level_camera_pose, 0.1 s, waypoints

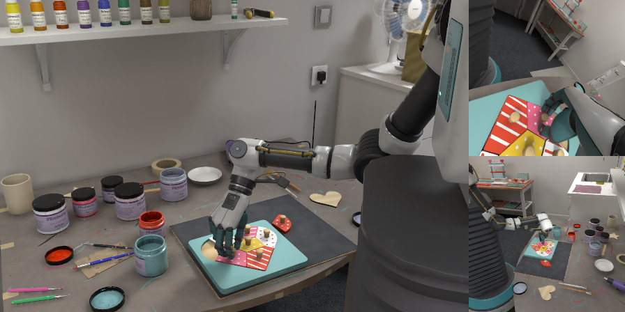R -7 630 886, 0 100 0, -54 0 -84, 23, tips 15 28 125, 24 67 125, 6 66 126, -10 40 63, -21 39 57. Base. Camera 675, 0 40 92, 100 1 0
R498657472500600500446500416023t500500500i500500500m500500500r500500500l500500500 B500500500

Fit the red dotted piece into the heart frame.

R498657472500600500445500416028t500497500m500502500r500500502l500500502
